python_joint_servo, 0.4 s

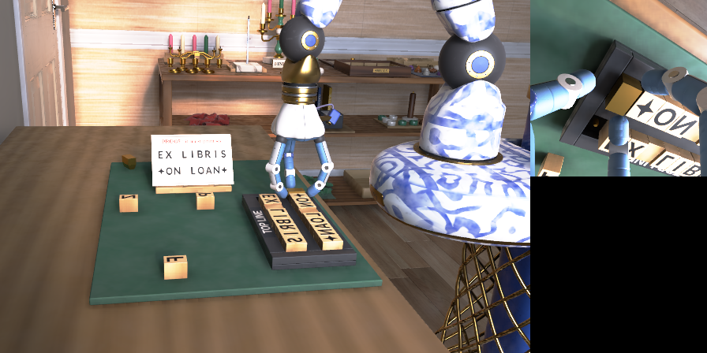R joints 15 20 18 136 -7 25 -83, 373 19 48, -1 5 -100, -2 100 5, 42, tips 0 -29 146, 25 15 146, -25 15 147. Torso joints 470. Base. Camera 624 927 377, -20 -93 -32, -98 20 5
arm.servo_j([0.266, 0.347, 0.311, 2.372, -0.122, 0.445, -1.451])
arm.gripper.move(0.042)
arm.move_thumb(0.000, -0.029, 0.146)
arm.move_index(0.025, 0.015, 0.146)
arm.move_middle(-0.025, 0.015, 0.147)
torso.move(0.470)
base.move(0.000, 0.000, 0.000)

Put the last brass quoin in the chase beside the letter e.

arm.servo_j([0.288, 0.299, 0.334, 2.366, -0.094, 0.498, -1.474])
arm.move_thumb(0.000, -0.029, 0.147)
arm.move_index(0.025, 0.014, 0.147)
arm.move_middle(-0.025, 0.014, 0.146)
